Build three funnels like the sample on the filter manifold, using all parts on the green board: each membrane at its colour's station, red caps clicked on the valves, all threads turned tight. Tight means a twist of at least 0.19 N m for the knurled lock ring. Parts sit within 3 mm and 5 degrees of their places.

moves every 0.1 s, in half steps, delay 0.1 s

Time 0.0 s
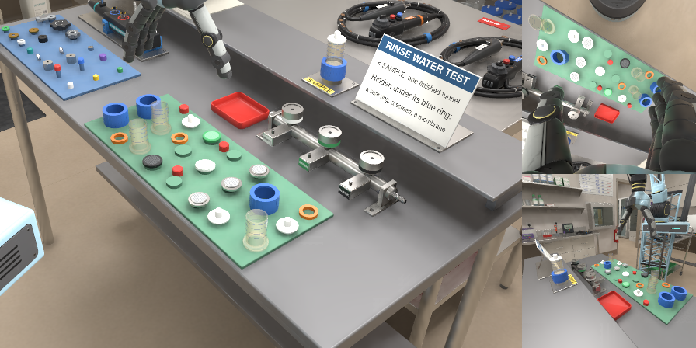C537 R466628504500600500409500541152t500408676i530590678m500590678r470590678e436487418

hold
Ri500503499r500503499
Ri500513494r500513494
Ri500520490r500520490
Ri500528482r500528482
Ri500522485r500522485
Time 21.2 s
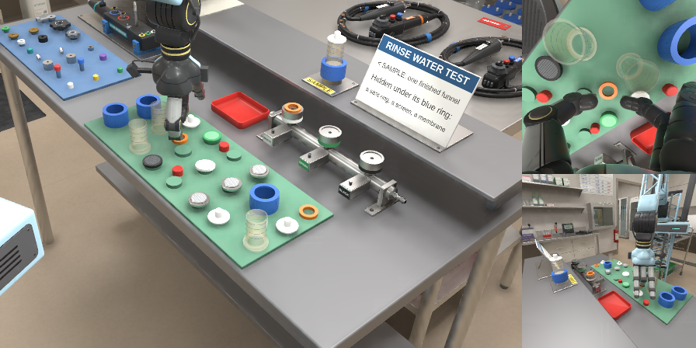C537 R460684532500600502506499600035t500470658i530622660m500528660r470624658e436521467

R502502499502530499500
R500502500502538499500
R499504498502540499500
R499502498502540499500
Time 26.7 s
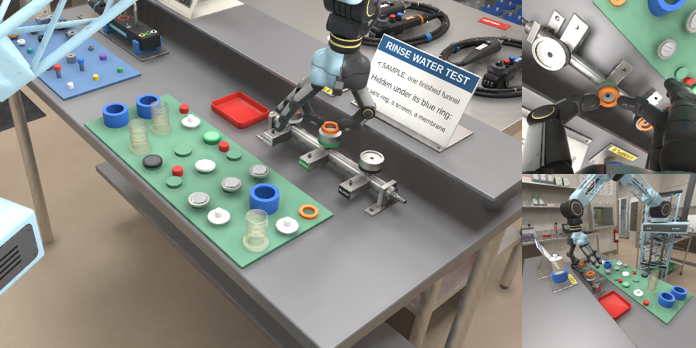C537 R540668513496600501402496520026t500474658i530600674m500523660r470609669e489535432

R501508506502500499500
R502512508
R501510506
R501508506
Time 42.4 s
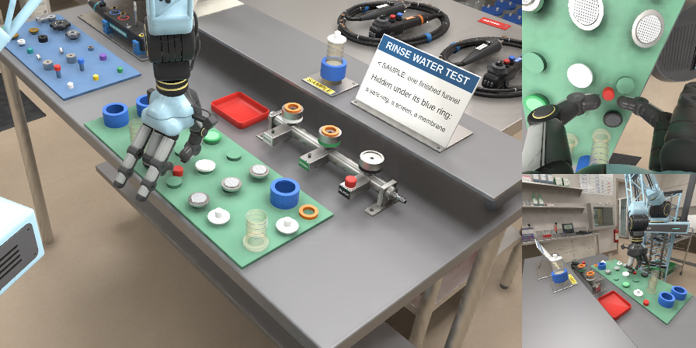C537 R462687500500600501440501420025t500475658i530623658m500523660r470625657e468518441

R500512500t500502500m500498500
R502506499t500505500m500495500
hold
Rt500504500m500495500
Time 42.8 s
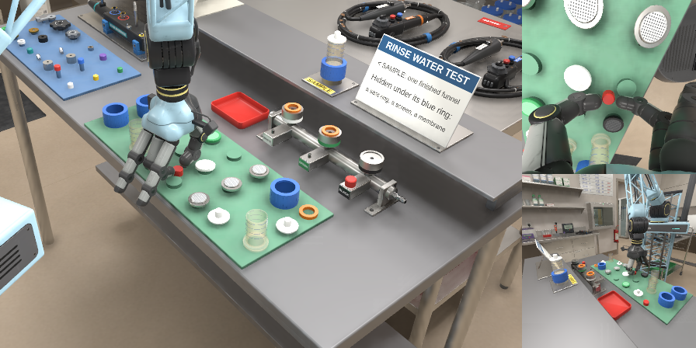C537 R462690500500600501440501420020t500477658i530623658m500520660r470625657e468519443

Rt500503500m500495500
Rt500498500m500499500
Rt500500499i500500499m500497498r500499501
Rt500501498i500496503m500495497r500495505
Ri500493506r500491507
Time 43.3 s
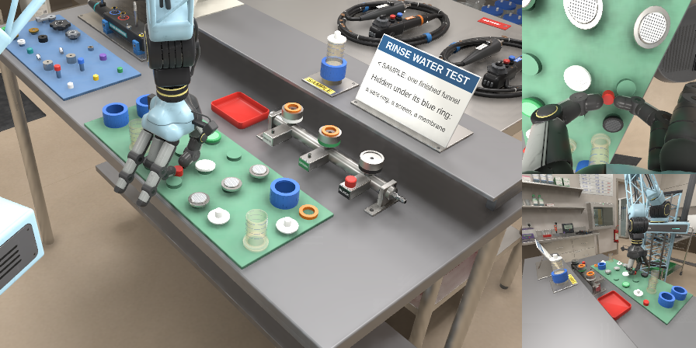C537 R462689500500600501440501420016t500478658i530623659m500517660r470625657e468519443

Rt500503499i500494505r500491507
R500496500i500496503r500492506
R500486500r500492506
R505472502498504501500i500497502m500496499r500492505
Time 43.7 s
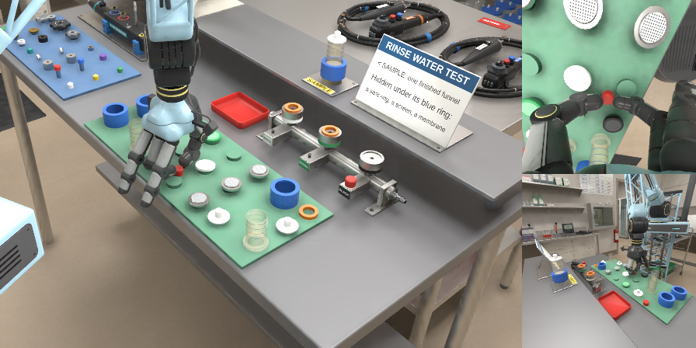C537 R462689500500600501440501420014t500479658i530614666m500516659r470615665e468519443

R519456501498508501500r500492505
R543450504500518500500i500497502
R570450508500530500500t500504499i500497502m500495498r500494503
R594458511500546500500
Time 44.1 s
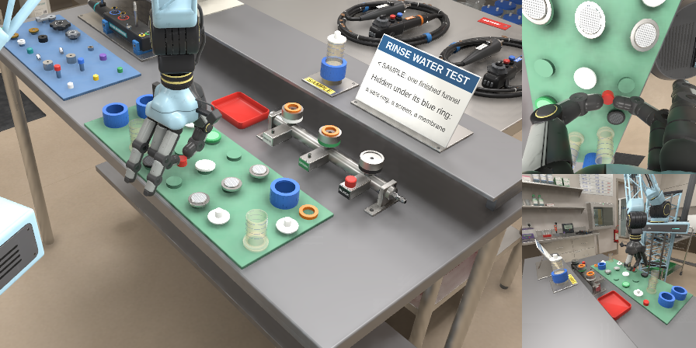C537 R466682500500600500435500424014t500479658i530611668m500516660r470606671e468515437

R611466513500558500500i500498501r500495502
R618474512500566500500
R618478514500570500500i500498501
R620484513500572500500i500497502
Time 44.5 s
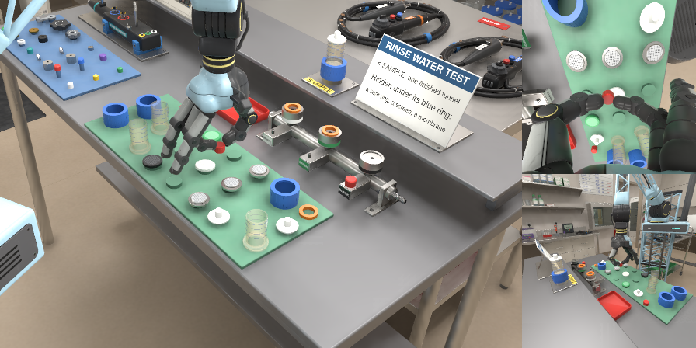C537 R487674502500600500412500453014t500479658i530608670m500516660r470600673e473515431

R618486514500570500500
R618492512502568499500
R618496512501564497500
R606502512499552498500
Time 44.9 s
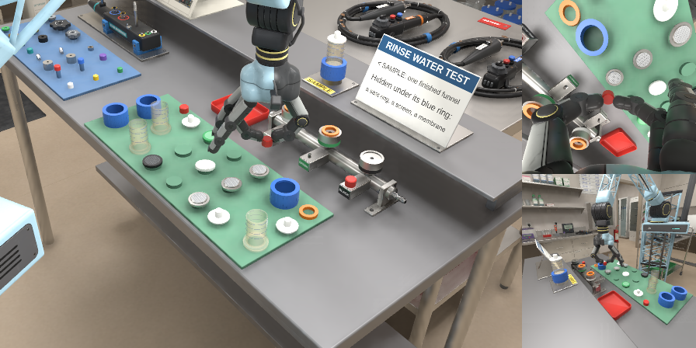C537 R511671504499600500400499501014t500479658i530605672m500516660r470600673e478520430

R585506511499540498500
R557514506501526497500
R530518502501514497500
R512516501
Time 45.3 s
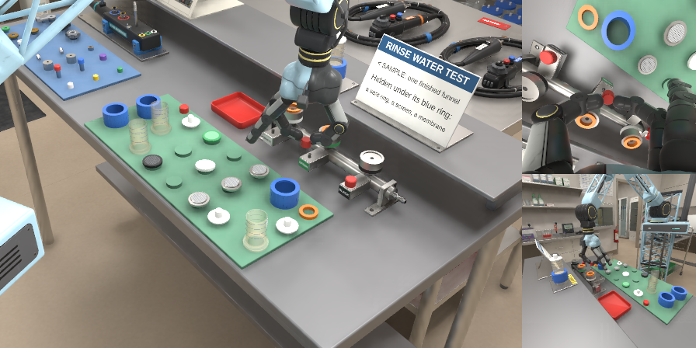C537 R528673506500600500405500531014t500479658i530605672m500516660r470600673e482527432

R503514501
hold
R498504501
hold
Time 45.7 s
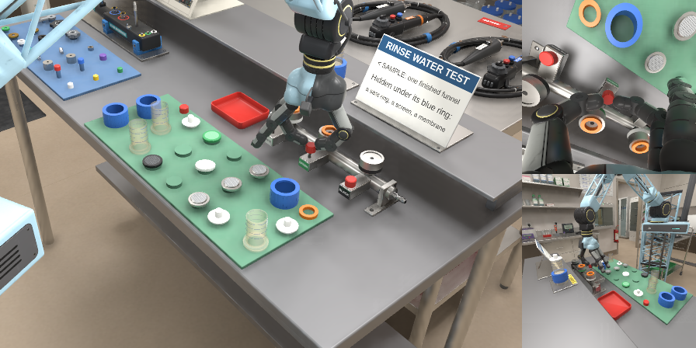C537 R530676506500600500406500533014t500479658i530605672m500516660r470600673e483529433

hold
hold
R499504498
R499508498
R499512498
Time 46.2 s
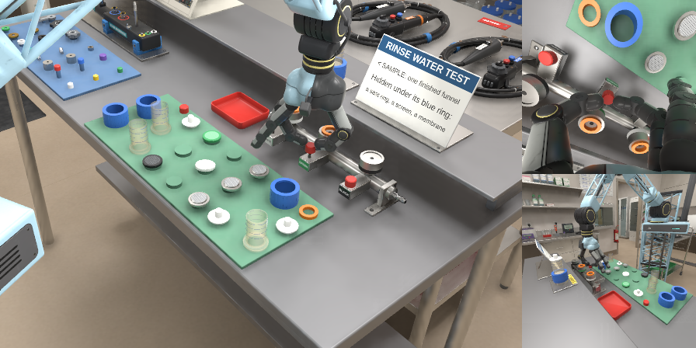C537 R530676506501600500405500533014t500479658i530605672m500516660r470600673e483529434

R500512500
R500508500
R500504500
R500502500
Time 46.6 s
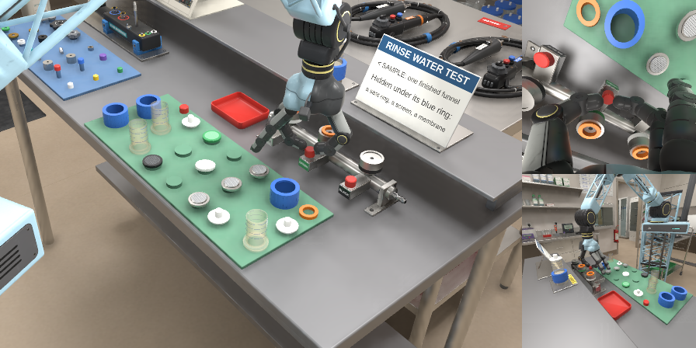C537 R530678506501600500405500533014t500479658i530605672m500516660r470600673e484530434

hold
hold
hold
R500506500
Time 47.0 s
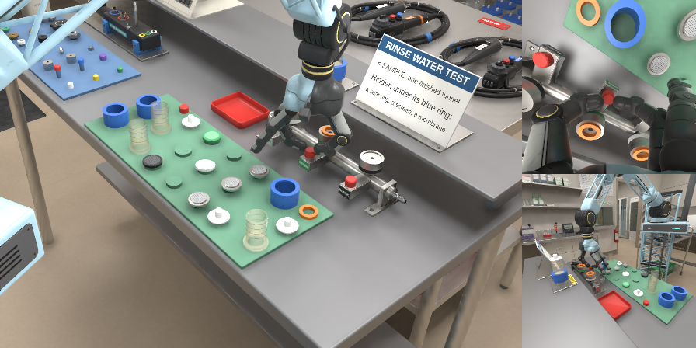C537 R530679506501600500405500533014t500479658i530605672m500516660r470600673e484530434

R500512500
R500518500
R500516500
R500518500
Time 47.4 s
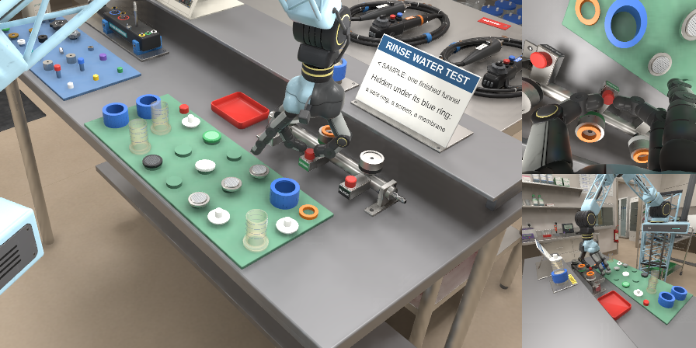C537 R530680506501600500405501533014t500479658i530605672m500517659r470600673e484531435

R500518500
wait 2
R500510500
R500502500
R500498500
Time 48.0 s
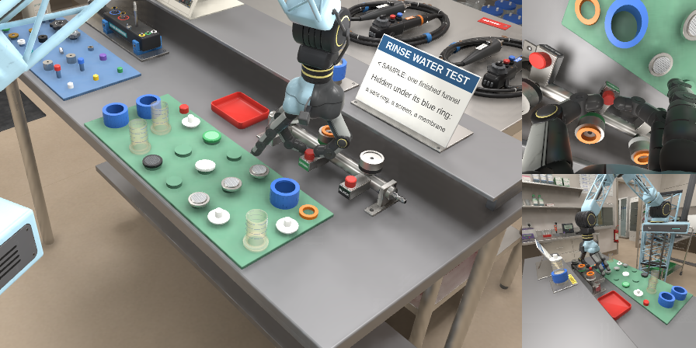C537 R530680506501600501405501533014t500479657i530605672m500517659r470600673e485531435

R500496500
R500496500
R500496500
hold
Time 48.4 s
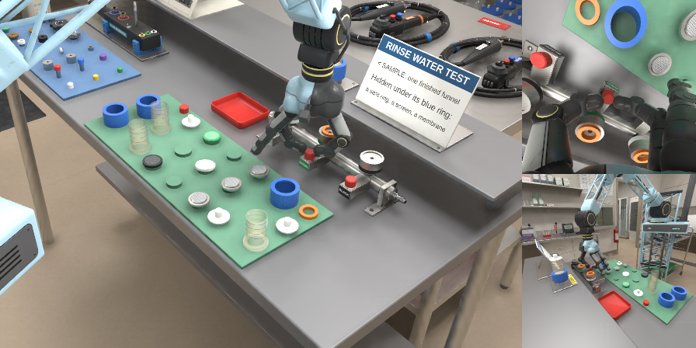C537 R530680506501600500405500533014t500480658i530605672m500517660r470600673e484531435

hold
Rt500502499m500496498
R500500500t500501499m500498499
Rt500499500m500501500
hold
Rt500498500m500502500
Rt500498500i500502498m500503500r500503498
Rt500496500i500511493m500505500r500513493
Ri500513491r500518489
R500490500i500513490r500517489
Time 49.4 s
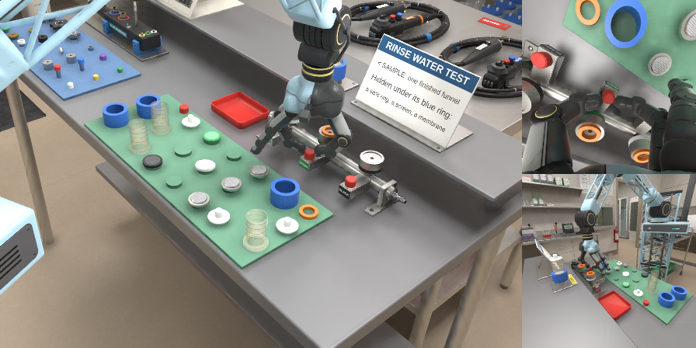C537 R530679506501600500405500533019t500477658i530607670m500520660r470603671e484531435

R498480501i500509492r500513491
R491470505500502500500i500510492r500508494
R483470511r500505496
R468472526500504500500i500509492
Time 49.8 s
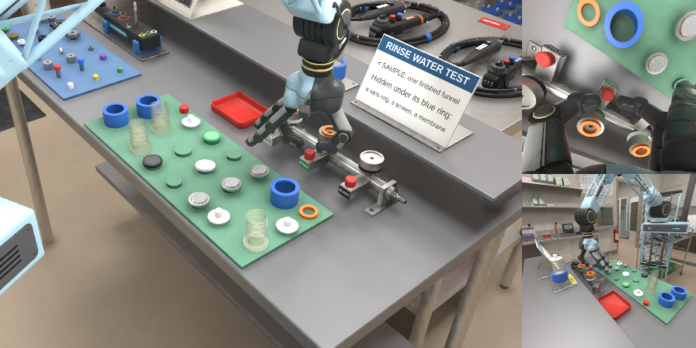C537 R529676506501600500406500533024t500475658i530617663m500522661r470622659e483529434

R450480538500506500500i500505496r500501499
R430486551500508500500
R416490563500510500500i500501499
R408496570500512500500
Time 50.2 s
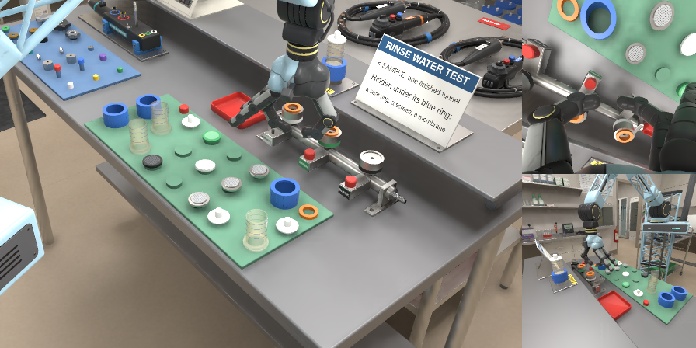C537 R520672513501600501407500537024t500475658i530624657m500522661r470623658e478525438

R405500573500514500500r500502498
R404506571500514500500
R404506571501514502500
R404510571501514502500
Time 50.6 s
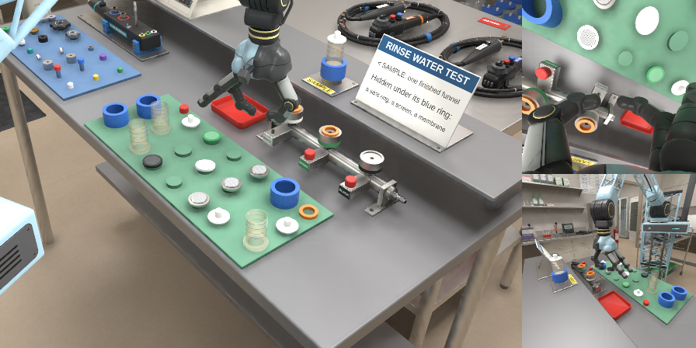C537 R502672528501600500411501545024t500475658i530625657m500522661r470623659e468525448

R405512573500516500500
R403516572500514500500
R404516571500514500500
R406516570500514500500
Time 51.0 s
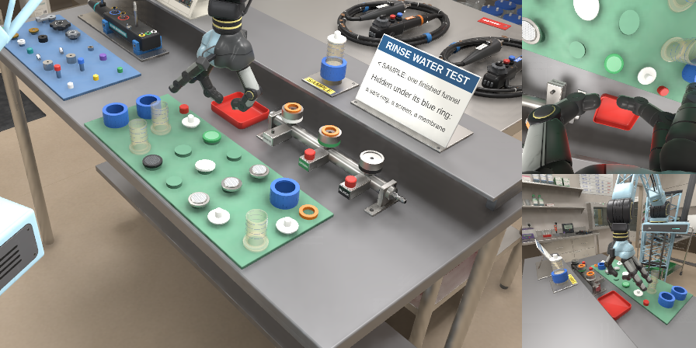C537 R483674543500600500416500554024t500475658i530625657m500522661r470623659e458528460

R410518569500512500500
R419520561500508500500
R435520548501506502500
R454518533503506501500
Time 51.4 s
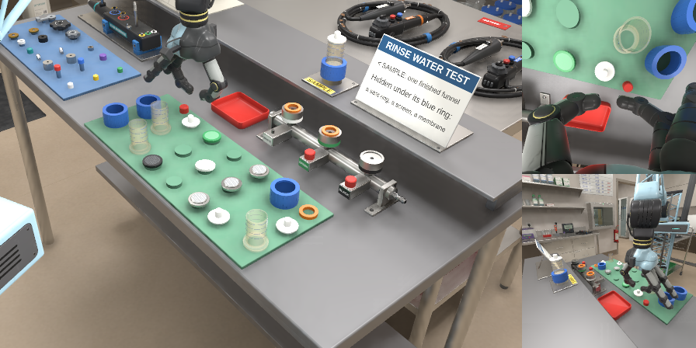C537 R465678557500600500421500561024t500475658i530625657m500522661r470623659e448533471

R471516522
R485516510
R497514504
R502508499500500500500
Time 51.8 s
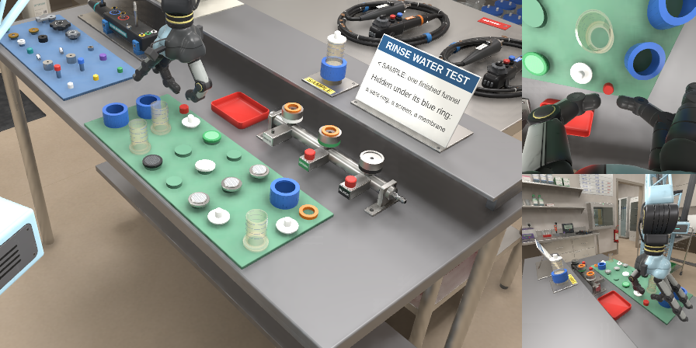C537 R458681562500600500423500563024t500475658i530625657m500522661r470623659e444537475

hold
hold
R500500500
hold
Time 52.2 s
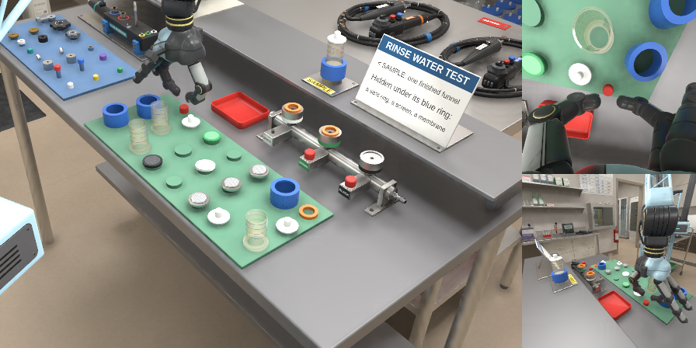C537 R459682562500600500423500563024t500475658i530625657m500522661r470623659e444537475

R500504500
R500514500
R500524500
R500530500
R500526500
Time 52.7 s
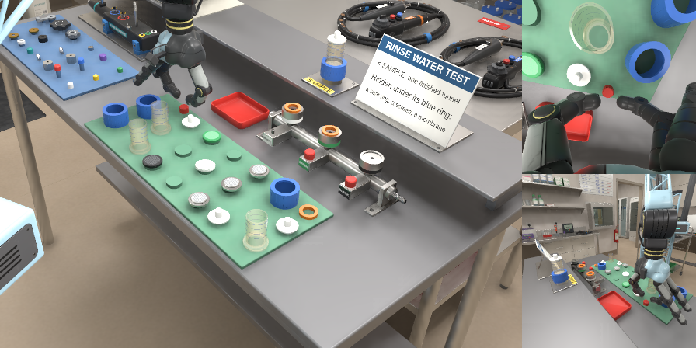C537 R459685562500600500423500563024t500475658i530625657m500522661r470623659e444539476

R500518500
R500508500t500504500m500496500r500502498
R499504498t500505500m500494500
R499502498t500505500
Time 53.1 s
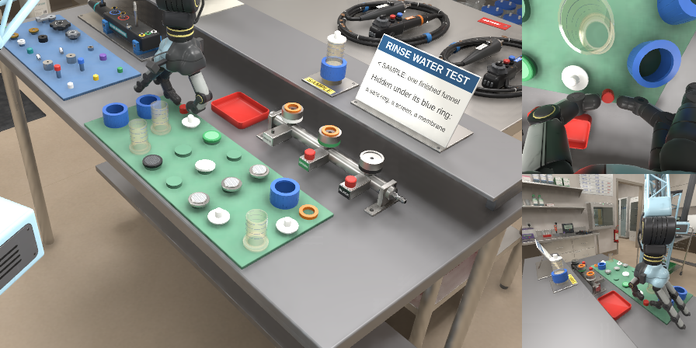C537 R459689562500600500423500563023t500475658i530625657m500522661r470623659e445541478

R500502500t500504499m500494499
Rt500503500m500495500
Rt500500499m500498499
Rt500501498i500496503m500495497r500499500
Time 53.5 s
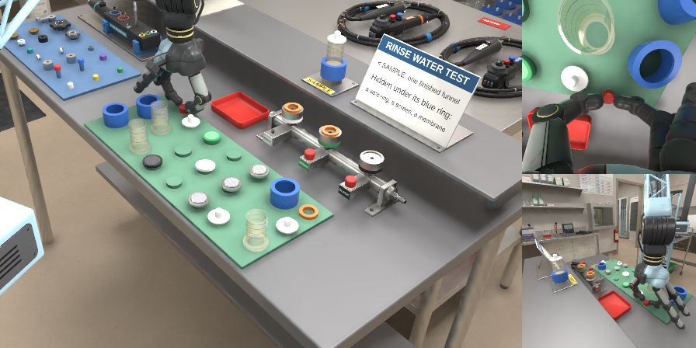C537 R459689562500600500423500563014t500479659i530625657m500517661r470622660e445542478

Ri500493506r500496504
Rt500504498i500493506m500494497r500494505
Ri500492506m500495498r500495504
R500492500i500492506r500495504
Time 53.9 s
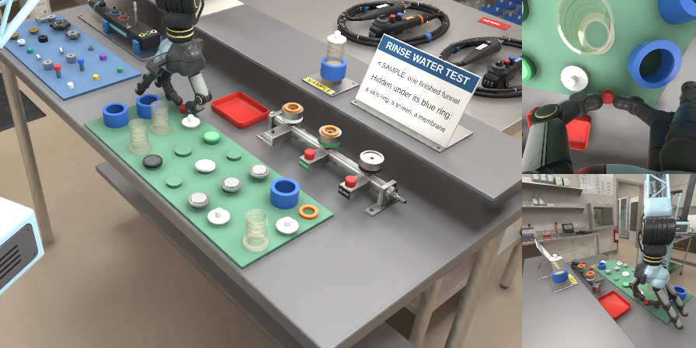C537 R459689562500600500423500563014t500478658i530619662m500516660r470617664e445542478

R500480500i500492506
R500462500i500492505r500497502
R501448497i500493505
R508442494500498500500
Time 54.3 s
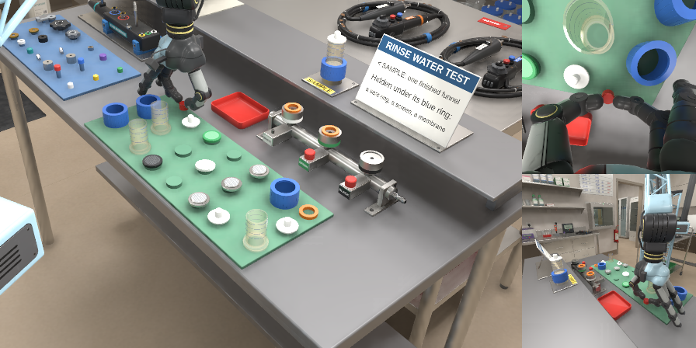C537 R459686562500600500423500563014t500479658i530610669m500516660r470612667e444539477

R518446488i500496502r500498501
R538454478500494500500i500499500r500497502
R556464465500490500500
R578472451498486501500i500498501r500496502
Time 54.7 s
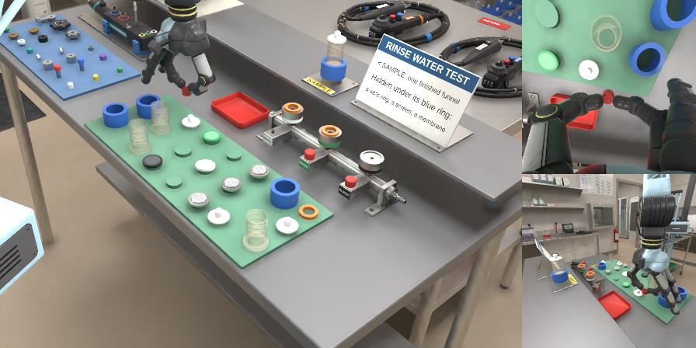C537 R462675560500600501421500562014t500479658i530604672m500516660r470610669e445532471

R592478444498484501500
R600486437500482500500i500496502
R602492436500478500500i500497501r500496502
R602496436500478500500r500495502
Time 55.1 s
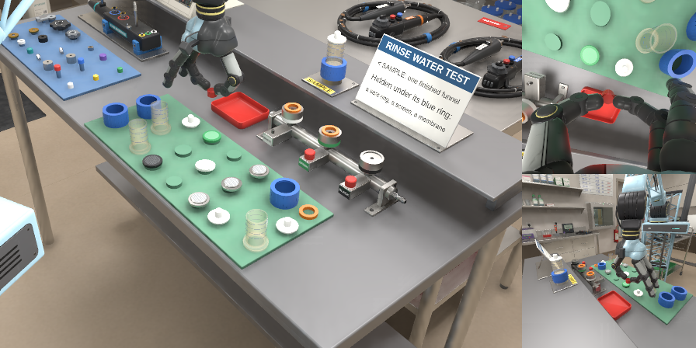C537 R479670549500600501415500553014t500479658i530602673m500516660r470606671e455528462

R600500437498478501500
R597504439500482500500
R590508443500486500500
R573512454500490500500
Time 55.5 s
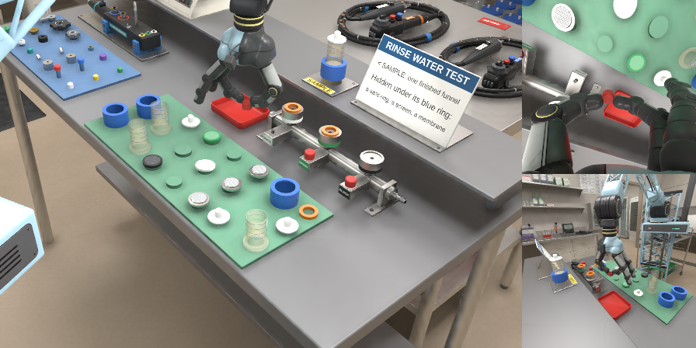C537 R499670536500600501408500539014t500479658i530600673m500516660r470600673e467527452

R555514466499492498500
R531516481499494498500
R515518490
R505516497
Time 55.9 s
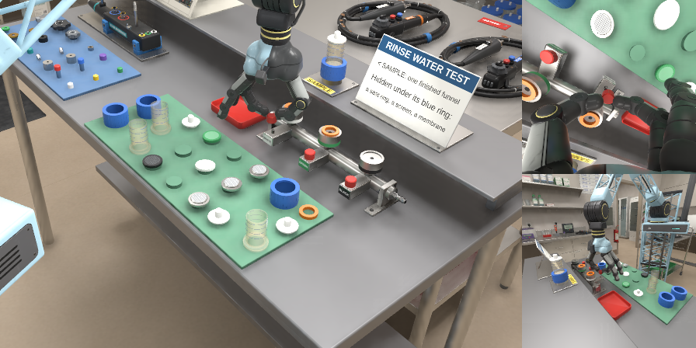C537 R511673528500600500406500533014t500479658i530600673m500516660r470600673e474529447

R502512499
hold
hold
hold
